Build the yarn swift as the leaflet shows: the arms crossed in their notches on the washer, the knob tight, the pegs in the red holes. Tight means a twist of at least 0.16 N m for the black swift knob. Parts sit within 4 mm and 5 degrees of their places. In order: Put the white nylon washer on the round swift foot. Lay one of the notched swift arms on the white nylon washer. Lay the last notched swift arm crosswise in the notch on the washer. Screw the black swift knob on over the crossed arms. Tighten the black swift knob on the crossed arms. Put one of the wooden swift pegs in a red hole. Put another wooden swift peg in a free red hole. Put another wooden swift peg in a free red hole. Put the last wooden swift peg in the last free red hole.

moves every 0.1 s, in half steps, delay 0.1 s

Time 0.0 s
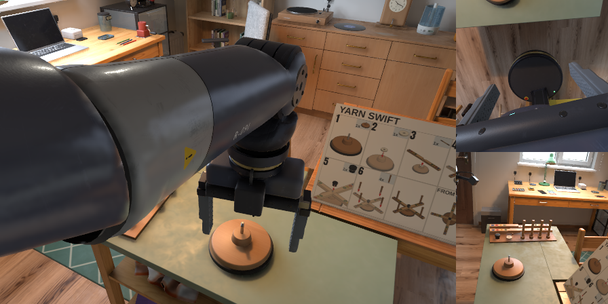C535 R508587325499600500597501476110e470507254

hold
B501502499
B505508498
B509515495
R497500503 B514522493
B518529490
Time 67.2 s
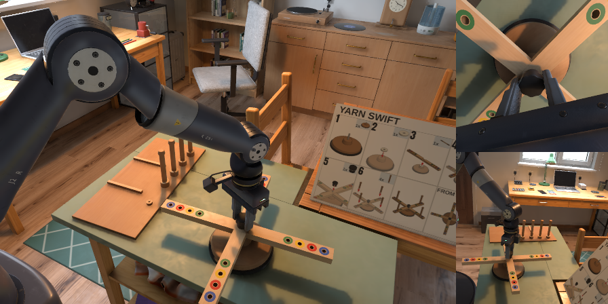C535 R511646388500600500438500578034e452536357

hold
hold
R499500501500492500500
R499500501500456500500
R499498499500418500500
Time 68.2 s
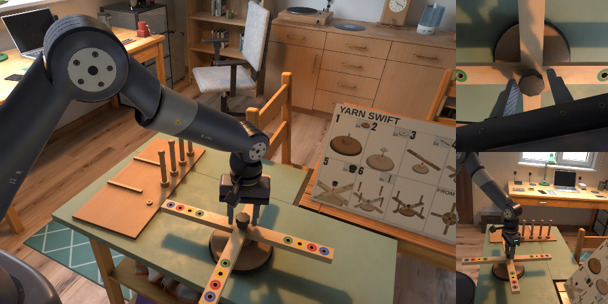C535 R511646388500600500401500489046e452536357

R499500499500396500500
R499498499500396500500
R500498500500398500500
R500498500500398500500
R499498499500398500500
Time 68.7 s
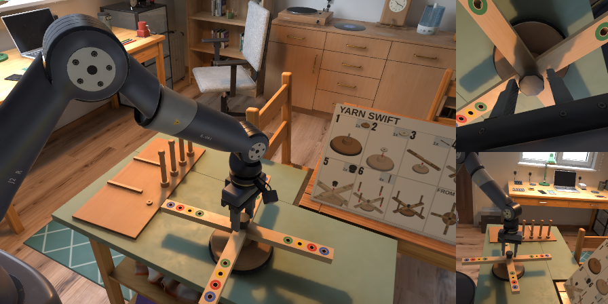C535 R511646388500600500463500407046e452536357

R499498499499398501500
R499500499499398501500
R499500499500396500500
R499498499500396500500
R500498500500398500500
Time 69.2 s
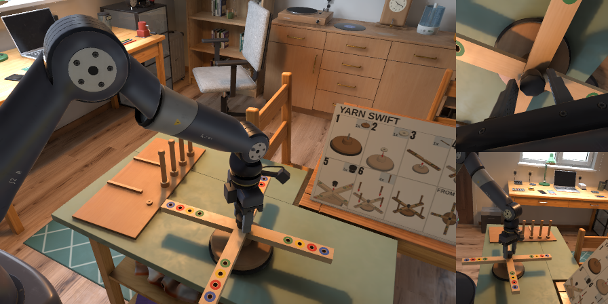C535 R511646388500600500548500412046e452536357

R500498500500398500500
R499498499500398500500
R499498499500398500500
R499500499500398500500
R499500499500398500500
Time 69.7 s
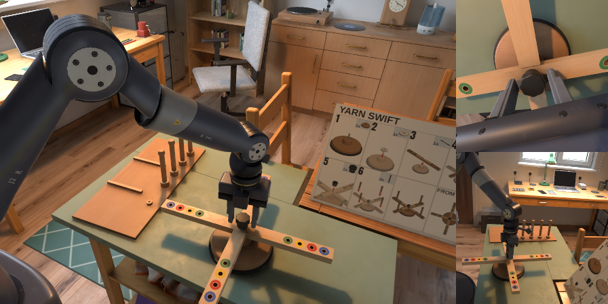C535 R511646388500600500600500501046e452536357

R499498499500396500500
R499498499500396500500
R500498500500398500500
R500498500499398499500
R499498499499398499500
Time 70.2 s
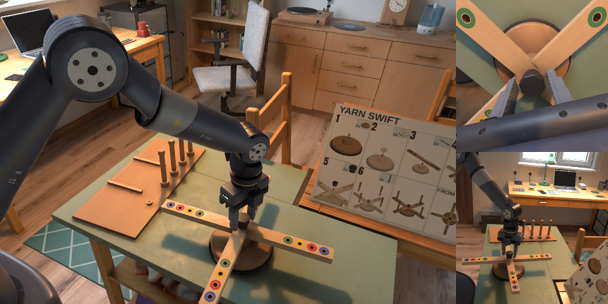C535 R511646388500600500562500578046e452536357

R499498499500404500500
R499500499500440500500
R499500499
R499498499500498500500
R499498499500500500460
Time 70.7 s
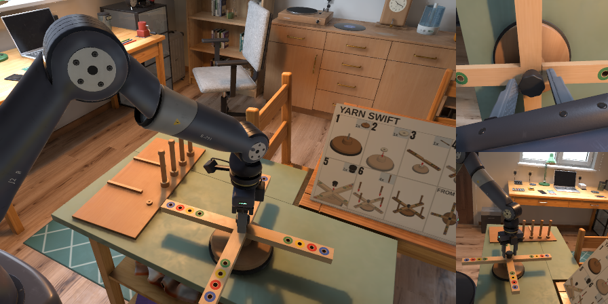C535 R511646388500600500511500599046e452536357

R499498499500500500460
R499498499500500500460
R500498500500500500465
R500498500500508500500
R500498500500544500500
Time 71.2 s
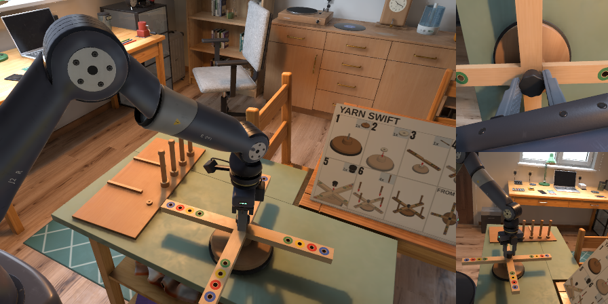C535 R511646388500600500512500599034e452536357

R500498500500582500500
R500498500501600499500
R499498499501604499500
R499498499500602500500
R499498499500602500500
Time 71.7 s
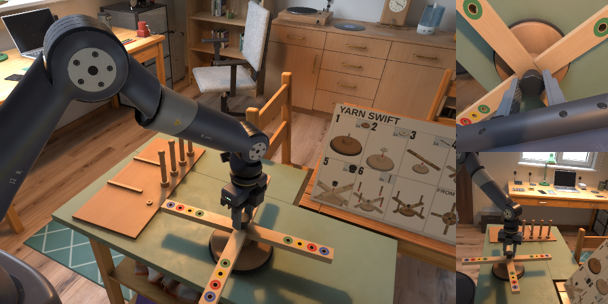C535 R511646388500600500581500559034e452536357

R499498499501602499500
R499498499501604499500
R499498499501604499500
R499498499500604497500
R499498499499602499500
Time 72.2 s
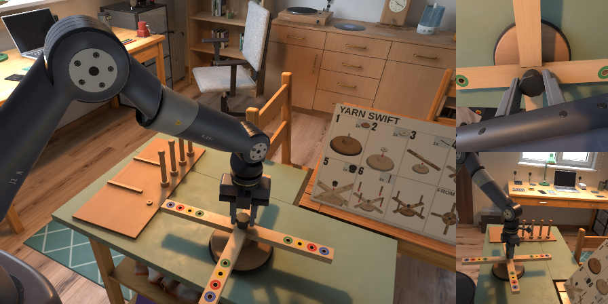C535 R511646388499600500594501466034e453536357

R499498499499602499500
R499498499500604497500
R499498499500602497500
R499498499499602499500
R499498499499602499500
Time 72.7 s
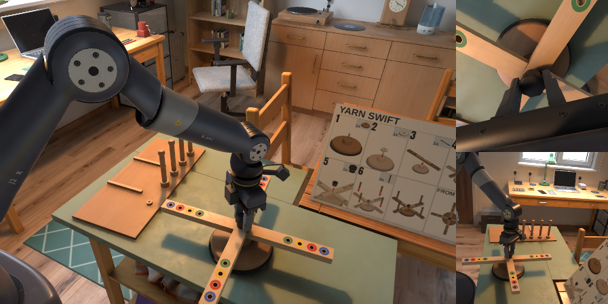C535 R511646388500600501525501403034e453536357

R497498500499604499500
R497498500500602500500
R497498500500604500500
R497498500500604500500
R497498500500602500500
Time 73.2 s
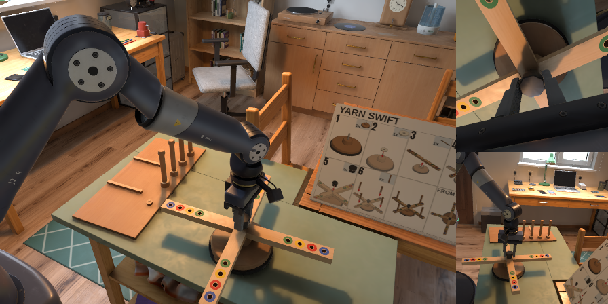C535 R511646387500600500433500426034e452536357

R497498500500604500500
R497498500500602500500
R497496500500602500500
R499496501500604500500
R499496501500602500500
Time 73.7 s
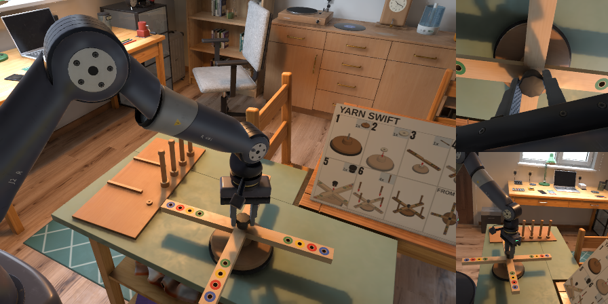C535 R511646387500600500401500514034e452536357

R499496501501602499500
R499496501501596499500
R500496500500560500500
R500496500500520500500
hold
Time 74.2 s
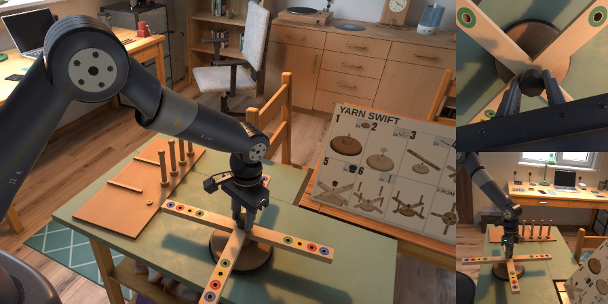C535 R511646387499600500438500578034e453536357

hold
R500496500501500499514
R500498500501500499512
hold
hold
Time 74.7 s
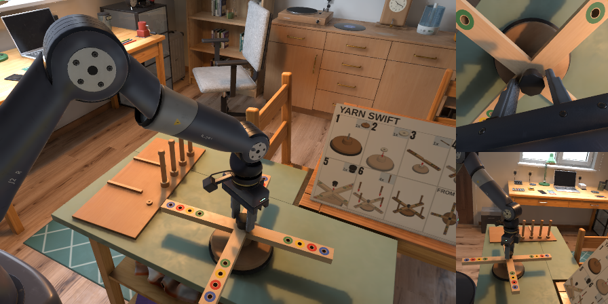C535 R511646388500600500438500579046e452536357

R499500499500492500500
R499498499500456500500
R499498499500418500500
R499498499500400500500
R499500499500398500500
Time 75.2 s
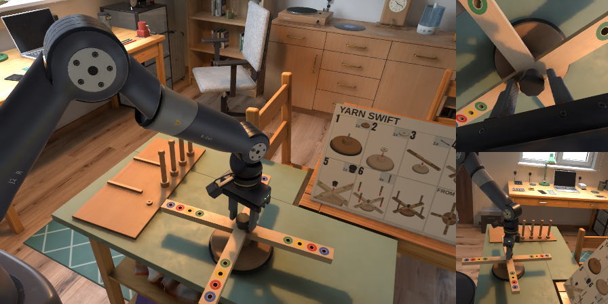C535 R511646388500600500411500546046e452536357

R499498499500398500500
R499498499500398500500
R500498500500398500500
R500500500500398500500
R497500500500396500500
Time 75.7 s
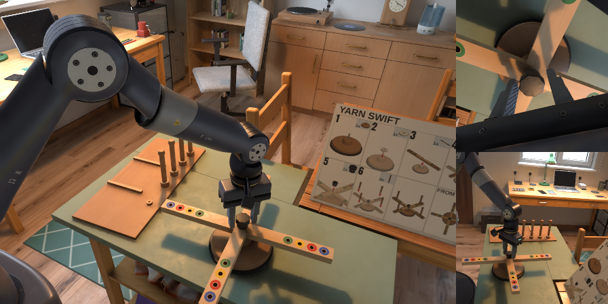C535 R511646388500600500412500452046e452536357

R497498500500396500500
R499498499500398500500
R499498499500398500500
R499498499499398501500
R500498500499396499500
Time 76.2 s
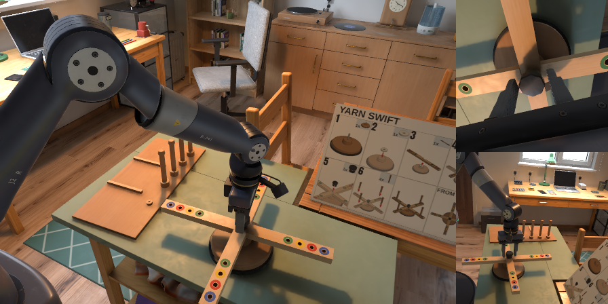C535 R511646388500600500491500400046e452536357

R499500499500398500500
R499498499500398500500
R499498499500398500500
R499498499500400500500
R499498499500398500500
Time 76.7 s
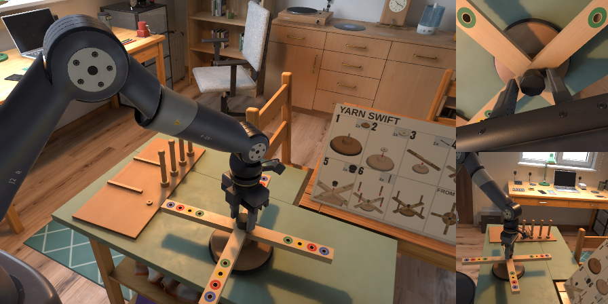C535 R511646388500600500584500445046e452536357

R500498500500396500500
R500500500500398500500
R499500499500400500500
R499498499499398499500
R499498499499404499500
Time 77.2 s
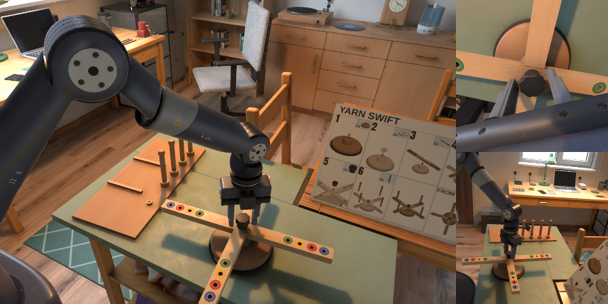C535 R511646388500600500592500539046e452536357

R499498499500440500500
R499498499500480500500
hold
R499500499500500500460
R499500499500500500460
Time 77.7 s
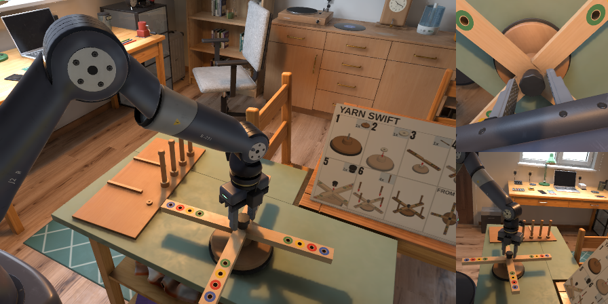C535 R511646388500600500578500562044e452536357

R500498500500500500460
R499498499500500500464
R499498499500508500500
R499498499500544500500
R499498499500582500500
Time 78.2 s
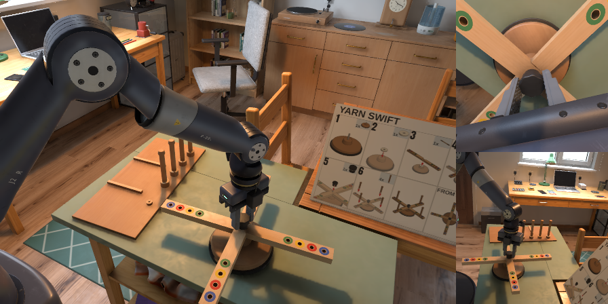C535 R511646388500600500586500550034e452536357

R499498499500600500500
R499498499500602500500
R499498499500604500500
R499498499501602499500
R499498499501602499500
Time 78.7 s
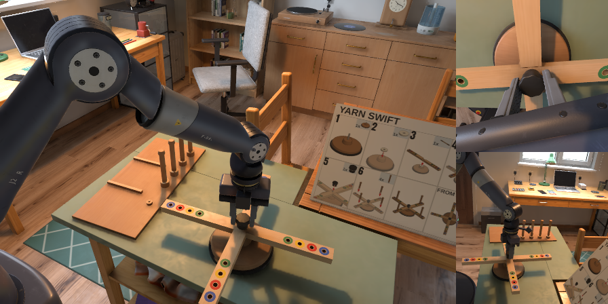C535 R511646388500600500594500466034e453536357

R499498499500602500500
R499498499500604500500
R499498499499604499500
R499498499499602499500
R499498499499602499500
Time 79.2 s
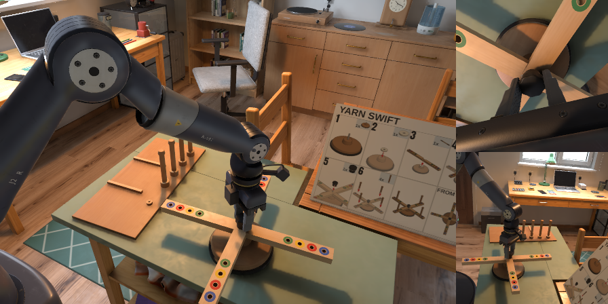C535 R511646388499600500524500403034e453536357

R497498500499602499500
R497496500499602499500
R497496500500602500500
R497496500500602500500
R497496500500604500500
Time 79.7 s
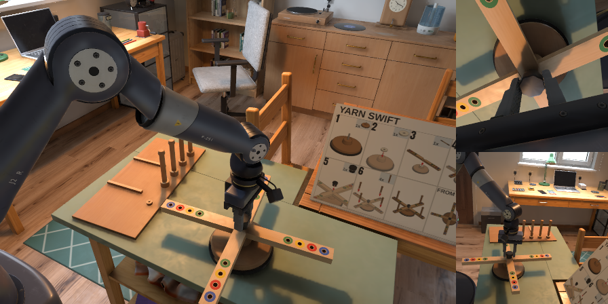C535 R511646388500600500426500433034e453536357

R497496500500602500500
R497496500500602500500
R497496500500604500500
R497496500500604500500
R497496500500602500500
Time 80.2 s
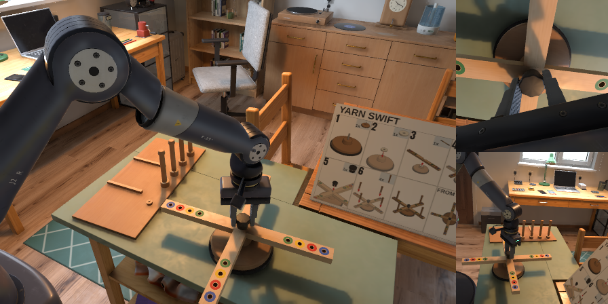C535 R511646387500600500401500515034e453536357

R499496501500602500500
R499496501500594500500
R500496500501558499500
R500496500501520499500
hold
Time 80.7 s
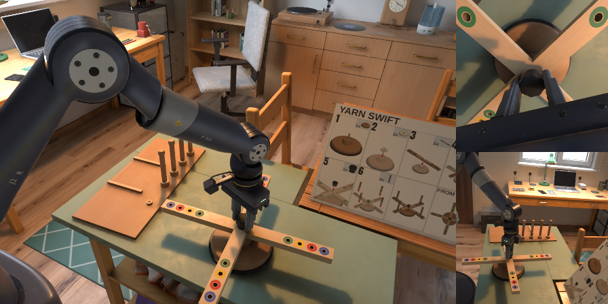C535 R511646388500600500438499578034e453536357

hold
R500496500500500500515
R500496500500500500512
R497498500
hold
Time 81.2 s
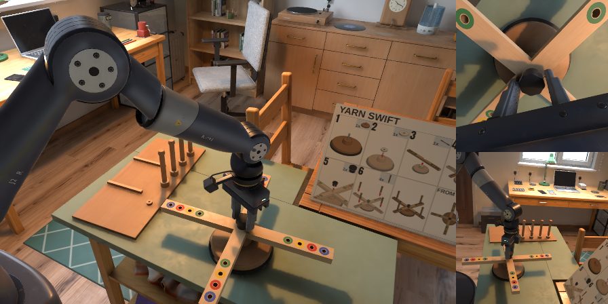C535 R511646388500600500438500578046e453536357

R499500499500492500500
R500498497500456500500
R499498499500418500500
R499500499500402500500
R499500499500398500500
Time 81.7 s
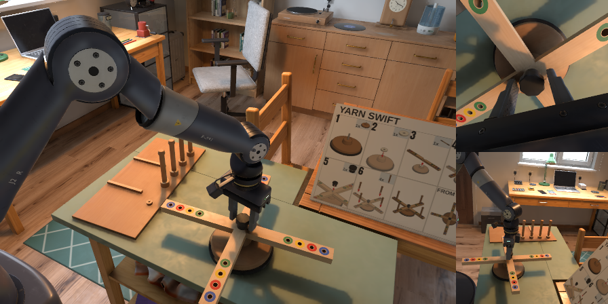C535 R511646388500600500411500546046e453536357

R499498499500398500500
R499498499500398500500
R499498499500398500500
R500498500500398500500
R500498500500398500500
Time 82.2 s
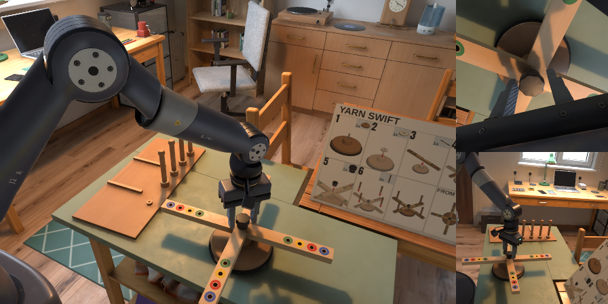C535 R511646388500600500412500452046e452536357

R499500499500396500500
R499500499500398500500
R499498499500398500500
R499498499500398500500
R499498499500396500500
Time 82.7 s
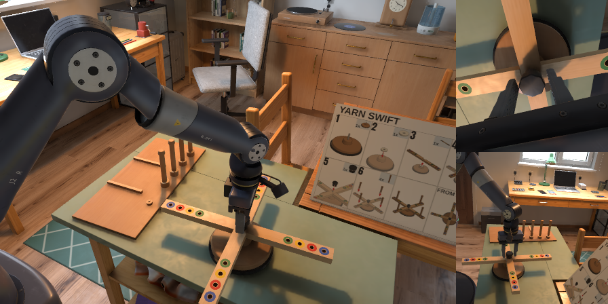C535 R511646388500600500502500400046e452536357

R500498500499398501500
R500498500499398501500
R499500499500398500500
R497500497500398500500
R499498499500398500500
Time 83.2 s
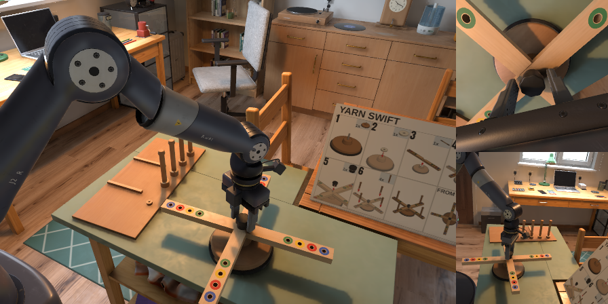C535 R511646388500600500578500438046e453536357

R500498500500398500500
R500498500500396500500
R499498499500396500500
R499498499500398500500
R499498499500404500500
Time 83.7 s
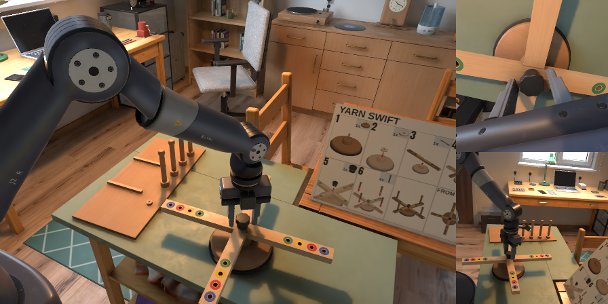C535 R511646388500600500595500531046e453536357

R499500499500442500500
R499500499500480500500
hold
R499498499500500500484
hold
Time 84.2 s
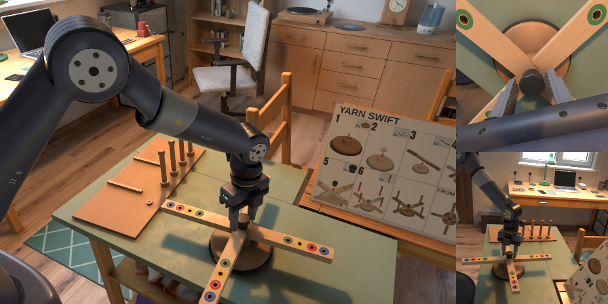C535 R511646388500600500578500563045e453536357

hold
hold
R497498500500508500500
R497498500500546500494
R499498499500586500500
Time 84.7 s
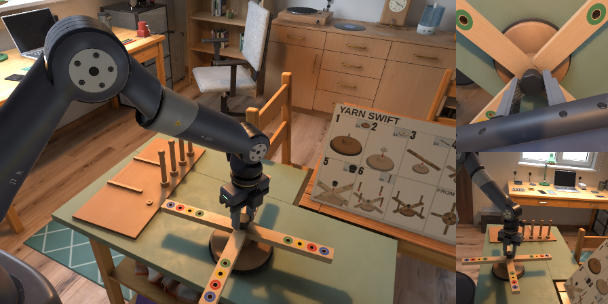C535 R511646388500600500582500557034e453536357

R499498499500602500500
R499498499500604500500
R499498499500604500500
R499498499500606497500
R499498499500604497500
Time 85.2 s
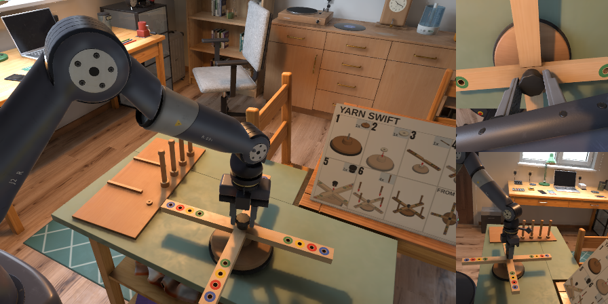C535 R511646388500600500589500455034e453536357

R499498499500606500500
R499498499500606500500
R499498499500606500500
R499498499500606500500
R499498499499608499500
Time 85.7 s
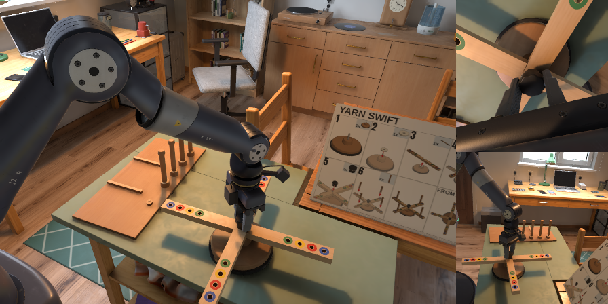C535 R511646388499600500520500402034e453536357

R499498499499606499500
R499498499500606500500
R499498499500604500500
R499498499499606499500
R499498499499606499500
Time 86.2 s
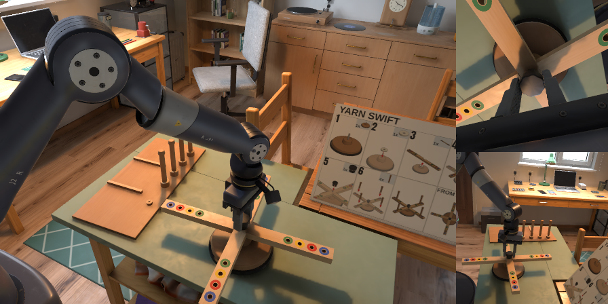C535 R511646388500600500428500431034e453536357

R499496499501606499500
R499496499501606499500
R499496499500600500500
R499496499500564500500
hold
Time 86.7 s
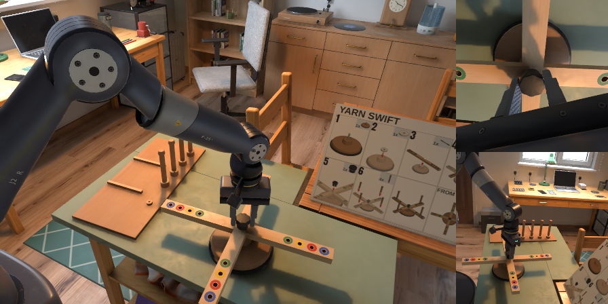C535 R511646388499600500402499520035e453536357

hold
hold
R499498499500502500516
hold
hold
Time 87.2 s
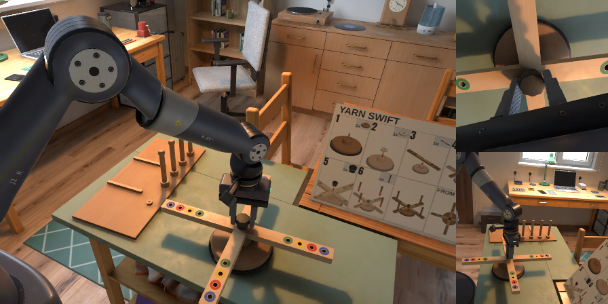C535 R511646388499600500402499521049e453536357

hold
hold
hold
R499478499
R496456502500498500492
R483446515499482499500
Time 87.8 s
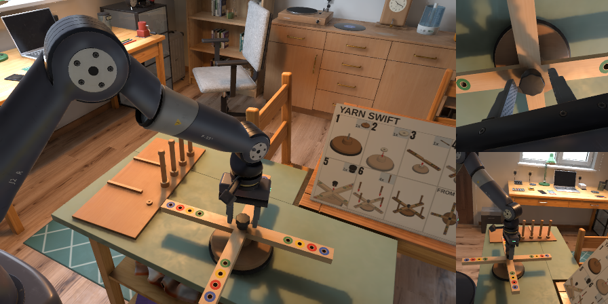C535 R511643388499600500402499521050e451534356

R470448529497462497500
R457462539496444499500
R448476547496432499500
R444484551496430499500
R445484553496430499500
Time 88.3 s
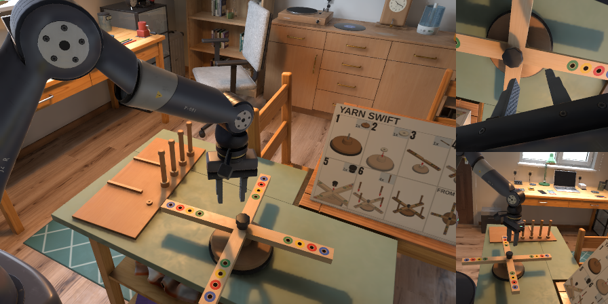C535 R500633397502600497403501475042e441528360

R446484551496430499500
R448484550496430499500
R448484550497430497500
R446484551497430497500
R445484553497430497500
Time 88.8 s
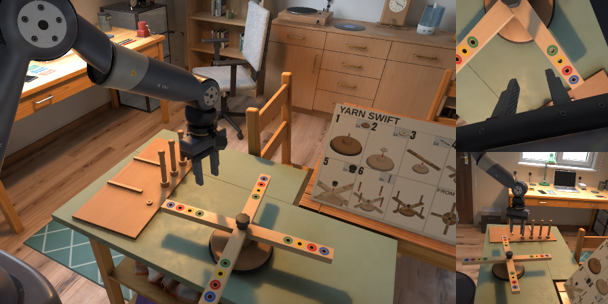C535 R486629412507600496441501419042e431524365

R448484552498430496500
R448486552498432496500
R446488551500432497500
R446490551500430497500
R448494552501430496500
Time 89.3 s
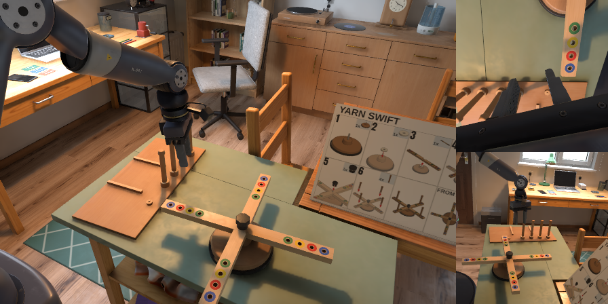C535 R469625428512599502511501401042e422522369

R451500550501434496500
R453504547501438496500
R453508544500440497500
R456510541501444499500
R466510531503456497500
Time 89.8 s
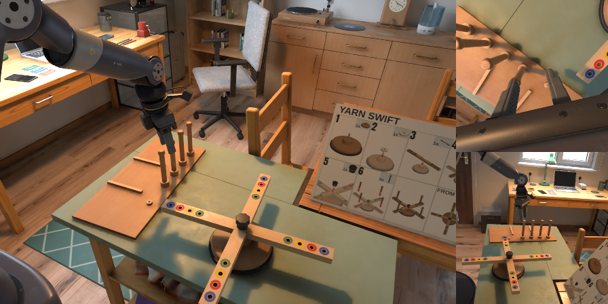C535 R457627440513599509561500421042e417523373

R478508520503470497500
R488504510501484501500
hold
R501498499500500500500
hold
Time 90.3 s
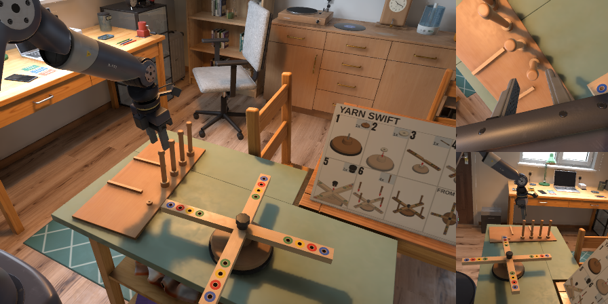C535 R453628445511599513576500434042e416523375

hold
hold
hold
R500500497
R501500496
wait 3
